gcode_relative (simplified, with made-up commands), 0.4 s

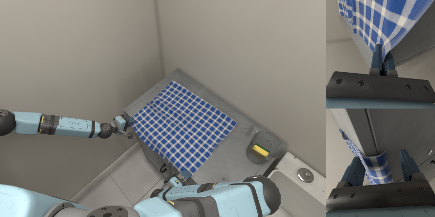R 295 -420 885, 60 -60 -53, -38 38 -85, 70. L 593 -138 908, 60 -60 -53, -37 38 -85, 2. Camera 78 -403 1839, 54 9 -84, 4 -100 -8

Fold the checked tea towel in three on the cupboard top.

T2 G91 G1 X0.0 Y0.0 Z0.0 A0.0 B0.0 C0.0 S0.2
